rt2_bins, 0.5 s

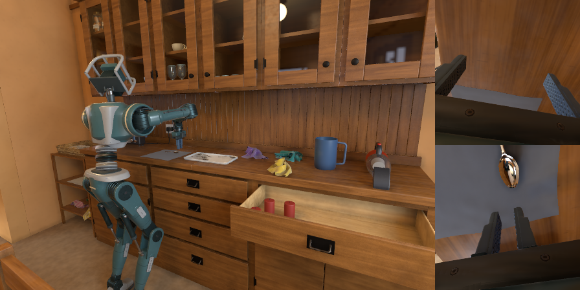R 497 -61 241, 0 0 -100, 100 5 0, 20. L 426 300 304, 1 -1 -100, 100 4 1, 110. Base. Camera -770 -1289 599, 80 56 -20, 57 -82 -3

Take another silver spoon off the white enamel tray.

0 121 53 129 128 128 128 209 128 128 128 128 128 128 0 128 128 128
